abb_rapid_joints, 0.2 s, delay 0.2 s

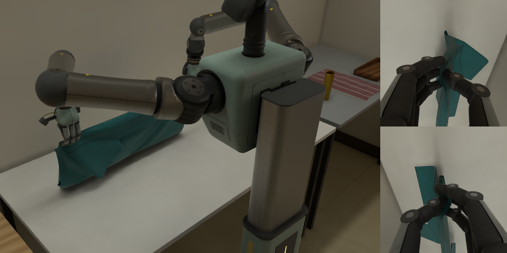R joints 112 35 -117 102 -69 8 -28, 569 -197 274, 13 0 -99, -99 -6 -13, 0, tips 0 -2 142, 23 -5 142, 0 14 148, -23 2 145. L joints 117 65 -121 102 -76 5 -50, 528 417 275, 12 0 -99, 99 6 12, 1, tips 0 6 142, 23 -7 145, 0 -13 147, -23 -6 145. Torso joints 843. Base. Camera -691 890 1064, 65 -56 -51, -64 -76 2
T_ROB_R: MoveAbsJ [111.9,35.3,-117.3,102.0,-69.1,7.7,-28.4], vmax, fine, tool0;
T_ROB_R: g_MoveTo 0.0;
T_ROB_R: Set_thumb [0.0,-2.2,142.2];
T_ROB_R: Set_index [23.0,-4.5,141.6];
T_ROB_R: Set_middle [0.0,14.2,148.4];
T_ROB_R: Set_ring [-23.0,1.9,144.7];
T_ROB_L: MoveAbsJ [116.8,64.6,-120.9,102.3,-75.5,5.1,-50.4], vmax, fine, tool0;
T_ROB_L: g_MoveTo 1.2;
T_ROB_L: Set_thumb [0.0,6.2,142.0];
T_ROB_L: Set_index [23.0,-6.8,144.6];
T_ROB_L: Set_middle [0.0,-12.7,146.7];
T_ROB_L: Set_ring [-23.0,-6.3,144.7];
Set_torso [843.1];
Set_base [0.0,0.0,0.0];

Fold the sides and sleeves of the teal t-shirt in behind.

T_ROB_R: MoveAbsJ [109.9,39.3,-117.9,111.0,-66.6,-0.9,-24.0], vmax, fine, tool0;
T_ROB_R: Set_thumb [0.0,14.6,132.1];
T_ROB_R: Set_index [23.0,-4.7,141.5];
T_ROB_R: Set_middle [0.0,-5.6,140.8];
T_ROB_R: Set_ring [-23.0,-6.0,140.6];
T_ROB_L: MoveAbsJ [115.3,71.7,-121.4,111.3,-72.2,-2.3,-48.5], vmax, fine, tool0;
T_ROB_L: g_MoveTo 0.0;
T_ROB_L: Set_thumb [0.0,-9.5,133.5];
T_ROB_L: Set_index [23.0,0.2,141.1];
T_ROB_L: Set_middle [0.0,0.6,141.2];
T_ROB_L: Set_ring [-23.0,1.5,141.4];
